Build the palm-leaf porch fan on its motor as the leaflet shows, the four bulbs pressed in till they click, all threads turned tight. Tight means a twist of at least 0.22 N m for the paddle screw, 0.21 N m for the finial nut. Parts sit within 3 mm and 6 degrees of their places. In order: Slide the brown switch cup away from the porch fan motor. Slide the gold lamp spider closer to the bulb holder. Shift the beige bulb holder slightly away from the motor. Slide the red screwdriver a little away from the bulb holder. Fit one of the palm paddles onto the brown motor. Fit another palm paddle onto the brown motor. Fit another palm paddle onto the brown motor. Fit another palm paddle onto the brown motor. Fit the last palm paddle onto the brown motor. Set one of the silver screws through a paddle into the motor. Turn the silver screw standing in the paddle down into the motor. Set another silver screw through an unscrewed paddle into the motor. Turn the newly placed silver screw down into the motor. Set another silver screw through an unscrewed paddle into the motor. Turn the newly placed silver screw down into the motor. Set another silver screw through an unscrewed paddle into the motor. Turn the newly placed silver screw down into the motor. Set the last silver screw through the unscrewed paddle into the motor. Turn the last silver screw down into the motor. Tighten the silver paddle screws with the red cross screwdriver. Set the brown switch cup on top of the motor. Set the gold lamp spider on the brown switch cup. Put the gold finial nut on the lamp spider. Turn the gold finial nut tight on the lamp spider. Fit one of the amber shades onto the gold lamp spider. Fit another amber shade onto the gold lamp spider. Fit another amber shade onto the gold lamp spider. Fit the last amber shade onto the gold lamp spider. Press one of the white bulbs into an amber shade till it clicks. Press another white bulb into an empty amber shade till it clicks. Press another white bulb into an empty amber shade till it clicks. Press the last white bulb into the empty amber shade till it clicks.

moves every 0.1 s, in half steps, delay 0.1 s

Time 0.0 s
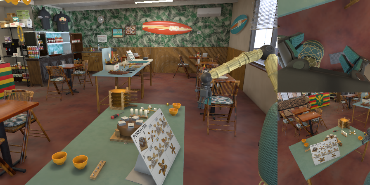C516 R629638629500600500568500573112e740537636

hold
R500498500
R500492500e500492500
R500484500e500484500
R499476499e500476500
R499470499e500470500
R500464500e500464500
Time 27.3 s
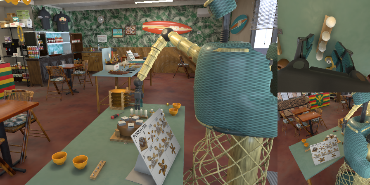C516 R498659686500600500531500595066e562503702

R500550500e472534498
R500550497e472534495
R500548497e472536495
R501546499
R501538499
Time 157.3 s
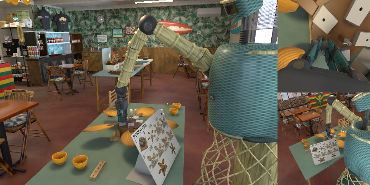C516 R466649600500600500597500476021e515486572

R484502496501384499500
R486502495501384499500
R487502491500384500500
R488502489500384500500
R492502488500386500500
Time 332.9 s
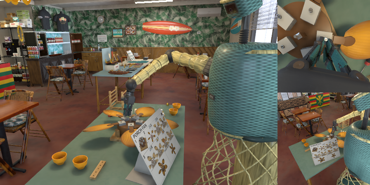C516 R475647620484598490447500585009e570545696

R500508500501500499500e494506497
R500510500
R501508499
R500506497
R500504497
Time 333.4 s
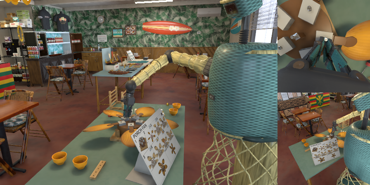C516 R475650620484598491448500585009e569546696

hold
R501500499
hold
hold
R501498499500500500513
hold
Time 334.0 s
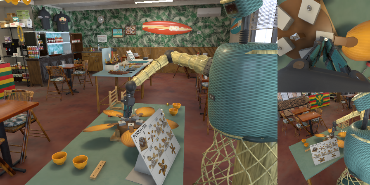C516 R475650620484598491448500585009e569546696

hold
hold
R499500499
hold
hold
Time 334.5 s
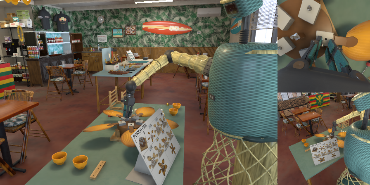C516 R475650620484598491447500585022e569546696

hold
hold
hold
hold
hold
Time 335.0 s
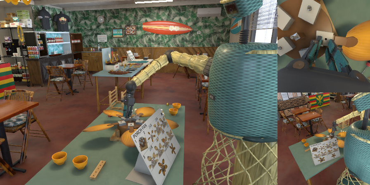C516 R475650620485598491447500585022e569546696

R499500499500500500508
hold
hold
hold
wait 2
R500488497
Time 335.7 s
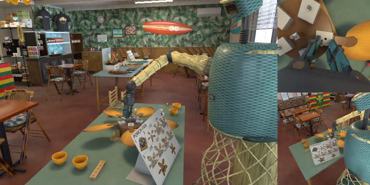C516 R475650621485598491447500585030e569546696

R500474497
R500458497
R501448499
R503432500
R501424501
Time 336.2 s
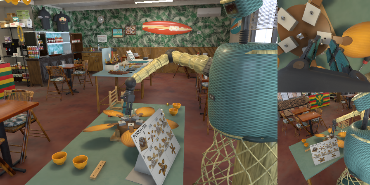C516 R475640620484598491447500585030e573545698

R500438500
R500460497
R500482497
hold
hold
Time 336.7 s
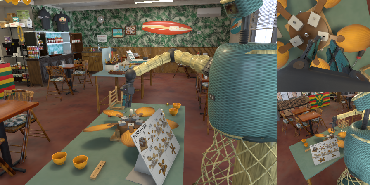C516 R475628621484598491447500585030e576544698

R500500497
B500500498
B500500490
B500500475
R503498503 B500500458
R504498504 B500500445
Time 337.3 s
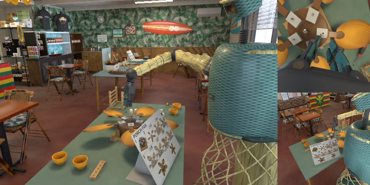C516 R480629629484598492452500588030e588544703

B500500438
R503498500 B500500436
B500500439
B500500447
B500500462
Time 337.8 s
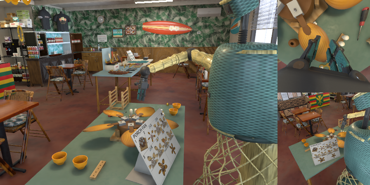C516 R509628666482598495473500596030e630544713

R496500496 B500500478
R494500495 B504500492
R494500492 B517500494
B531500490
B538500486
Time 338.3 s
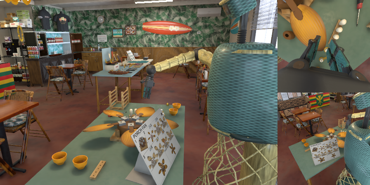C516 R514628675482598496480500598030e633543715

B534500487
B522500491
hold
R505492494
hold
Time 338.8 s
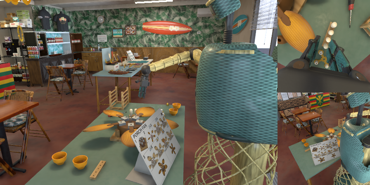C516 R507629683482598497483500599030e628543717

hold
hold
hold
hold
hold
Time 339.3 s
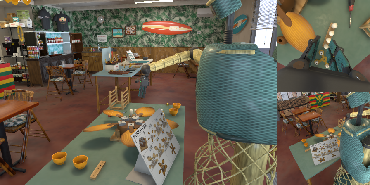C516 R506628681482598497483500598030e628543717

hold
hold
R498480490501514493494
R497466483502532483500
R489466473499556472500
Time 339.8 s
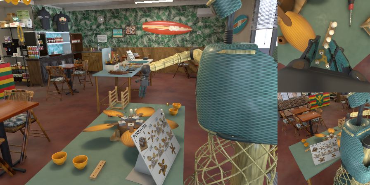C516 R506626681486599498490500600024e624540717

R485476461496574461500
R480484448490582458500e386446476
R477492437483584460500e397466475
R472500425477584463500e411484478
R466506413472584466500e427500481
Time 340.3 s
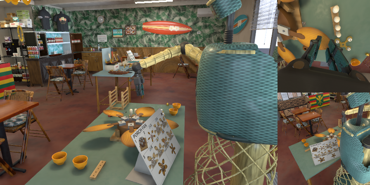C516 R501621668517598487558501582024e598529711

R463512408466582471500e450514489
R461514409462582479500e479526499
R461518407458584486500e503538508
R460524405457584493500e522548515
R460526414456584500500e537552519
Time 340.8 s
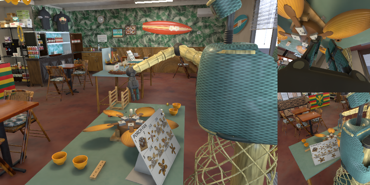C516 R491626643510582443598500518024e592536711

R463526422456584506500e557560523
R471526440458580513500e566562523
R479526453461578518500e564560519
R485522472472560515500
R492518485483538512500
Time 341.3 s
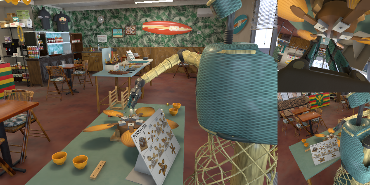C516 R482633626457555429585499448024e604550715

R495514490492524509500
R497512494495520509500e514522502
R498512493495518509500e513526504
R497512492493518507500e516538501
R497514492493518507500e518552501
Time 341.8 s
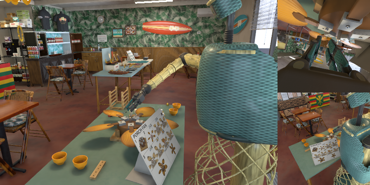C516 R481637623438545436572500431024e608557716

R497518494495516506500e517554499
R500526497496510504500e516546501
R500524500e507534498
Re504520498
R500502497
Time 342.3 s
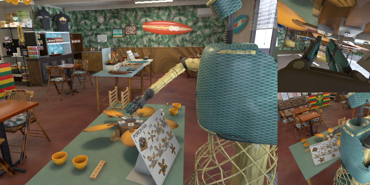C516 R480643623431541441565500424024e611567716

hold
hold
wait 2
R499500499
hold
hold
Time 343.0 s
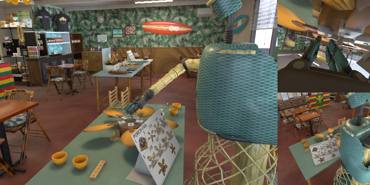C516 R480643623431541441565500424024e610568716

hold
R493504493500500500497
R487508488
R485512486
R487510488
R491508489
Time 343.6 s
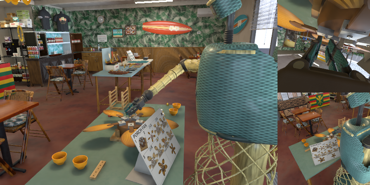C516 R477645620431541440565500424021e607570715

R494508492
R496508496
R497506497
hold
hold
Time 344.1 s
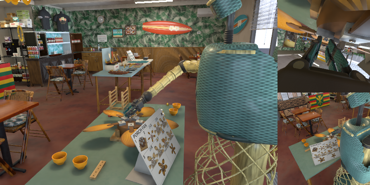C516 R476647619431540441565500424021e605572714

hold
R500504497500500500479
hold
hold
R500504500
hold
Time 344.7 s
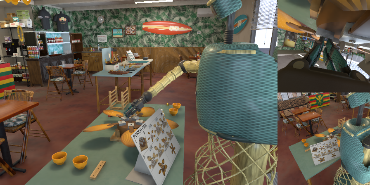C516 R476647619430540441565500424009e605572714

hold
R499490499501500496500
R499478499503500494500
R497480494505498494500
R498490493508498491500
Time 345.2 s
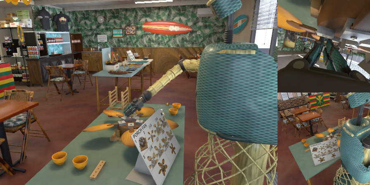C516 R476644619431543441565500424009e602565715

R497496497510498490500
R496498499510498490500
R497498497510498490500
R497498497510500490500
R497498497510500490500
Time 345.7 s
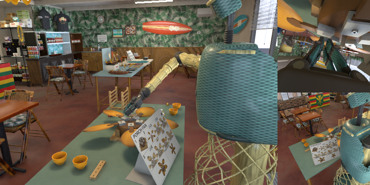C516 R475643618436553444566500425009e591547712

R497498497510498490500
R497498497510498490500
R497498497510498490500
R496496496511498488500
R493496493515498484500
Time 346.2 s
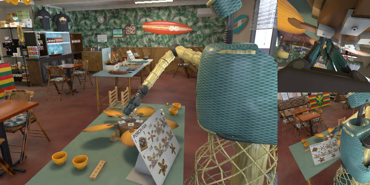C516 R474643618443563447567500426009e579529705

R490496490519498480500
R488496489520496478500
R488494489522496477500
R488494489522496477500
R487496491523496478500
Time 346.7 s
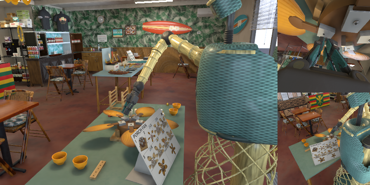C516 R472641616457580458569500428009e555498678

R490498490523496478500e420418360
R490500490523496478500e427434361
R490500490523496478500e433446358
R491500489523496475500e438458358
R491502489523496475500e444470360
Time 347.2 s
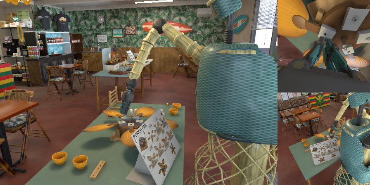C516 R468641615476594475572500430009e537481642

R493504490527496474500e444482355
R494506495532494472500e447496352
R493508493534494469500e451510359
R494512492534494469500e453524369
R497518494534494472500e453536377
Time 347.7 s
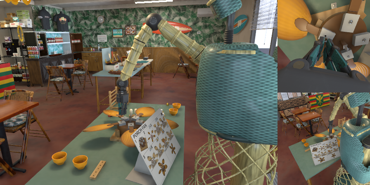C516 R466642613502600502575500433009e524481605

R498524496527496476500e461542407
R498526496515498487500e474536454
R501524499
hold
hold
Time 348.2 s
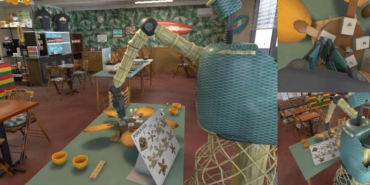C516 R466647613516597518576500435009e518489593

hold
hold
hold
R501500499
R500502497
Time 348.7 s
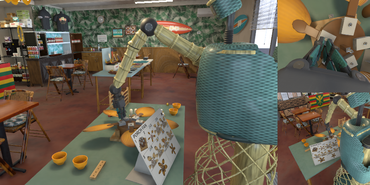C516 R466647613516597518576500435009e518489593

hold
R500506500
R500508500
hold
hold
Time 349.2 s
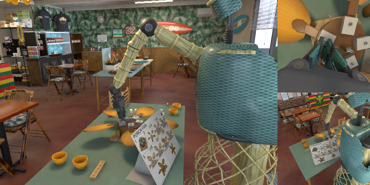C516 R466648612516597519576500435009e517489592

R500504500
R500498500
R500492500
R501488501
hold
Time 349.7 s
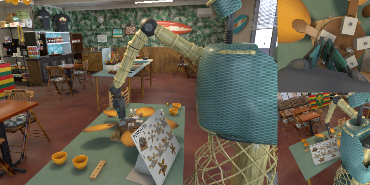C516 R466647613516597518576500435009e518488593

R501502499
R500508500
R500506500
hold
hold
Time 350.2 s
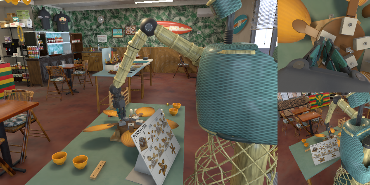C516 R466648613516597518576500435009e518489592

hold
hold
R500502500
R500502500
R500504500
R500504500
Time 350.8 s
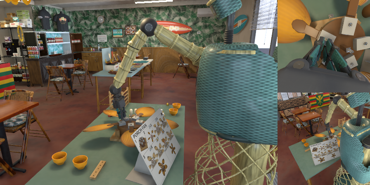C516 R466648613516597518576500435009e517489592

R500504500
R500504500
hold
hold
hold
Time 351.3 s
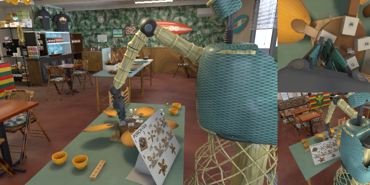C516 R466649613516597518576500435009e517490592

R501502499
R500504500
R500504500
R500504500
hold
hold
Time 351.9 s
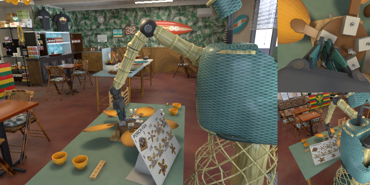C516 R466650613516597518576500435009e517490592

hold
hold
R501500499500500500510
R501500499500500500508
hold
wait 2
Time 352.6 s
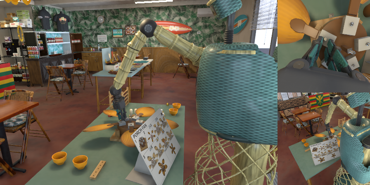C516 R466650613516597518576500435017e517490592

hold
R500488500500496500500
R499474501499488501500
R500476500499462501500e516474515
R501486501497432500509
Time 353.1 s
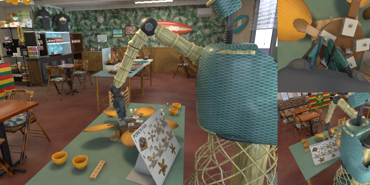C516 R466646613512597520584500446017e519487593

R501494501496414502500
R500496503496408502500
R501496501496406502500e517482546
R503496500496406499500
R503496503496406499500
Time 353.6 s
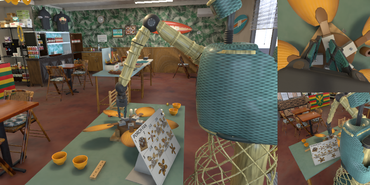C516 R466645613494598519596500529026e523481604

R503496503496406499500e523494584
R504494501497406497500
R504496501497406497500
R506496503497406497500e534522633
R506498503497406497500
